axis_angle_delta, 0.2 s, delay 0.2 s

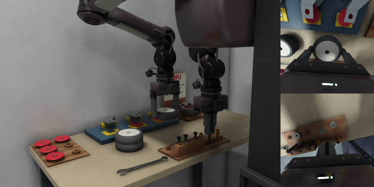R 220 -72 894, 0 0 -100, -1 -100 0, 10. L 395 -1 927, -1 1 -100, 17 -99 -1, 96. Base. Camera -447 506 1202, 88 -42 -20, -44 -90 -3

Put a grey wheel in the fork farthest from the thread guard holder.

right position: 0.0 -0.1 0.0; rotation: 0.75 0.64 0.17 0.1; gripper: 0.0
left position: 3.9 -5.1 -3.2; rotation: -0.46 -0.88 -0.09 0.3; gripper: 9.0
base: 0.0 0.0 0.0
